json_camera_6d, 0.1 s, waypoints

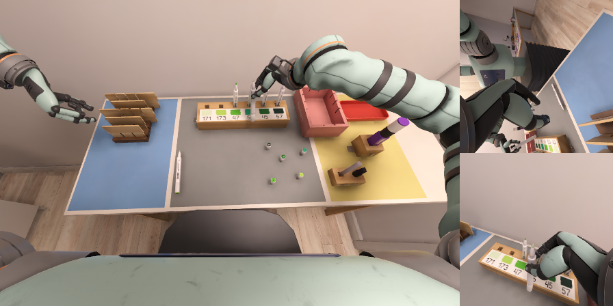R 69 -170 491, -57 44 70, 4 -83 55, 3, tips 13 28 104, 13 50 105, 6 38 53. L -351 -99 434, 49 14 86, -46 -80 39, 15, tips 13 -20 104, 12 -59 105, 6 -36 62. Base. Head 0 57. Camera 552, 0 -43 -90
{"right": {"position": [0.069, -0.170, 0.491], "rotation": [-0.824, -0.340, -0.454, 0.038, -0.831, 0.554], "gripper": 0.003, "thumb": [0.013, 0.028, 0.104], "index": [0.013, 0.050, 0.105], "middle": [0.006, 0.038, 0.053]}, "left": {"position": [-0.351, -0.099, 0.434], "rotation": [-0.738, 0.589, 0.329, -0.460, -0.796, 0.393], "gripper": 0.015, "thumb": [0.013, -0.020, 0.104], "index": [0.012, -0.059, 0.105], "middle": [0.006, -0.036, 0.062]}, "base": [0.000, 0.000, 0.000], "head": [0.000, 0.999]}

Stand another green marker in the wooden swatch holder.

{"right": {"position": [-0.001, -0.205, 0.491], "rotation": [-0.757, -0.322, -0.569, 0.000, -0.870, 0.493], "gripper": 0.000, "thumb": [0.014, 0.040, 0.100], "index": [0.015, 0.038, 0.101], "middle": [0.006, 0.038, 0.052]}, "left": {"position": [-0.351, -0.099, 0.434], "rotation": [-0.738, 0.589, 0.329, -0.460, -0.796, 0.394], "gripper": 0.014, "thumb": [0.013, -0.021, 0.104], "index": [0.012, -0.059, 0.105], "middle": [0.005, -0.036, 0.062]}, "base": [0.001, 0.000, 0.000], "head": [0.000, 0.998]}
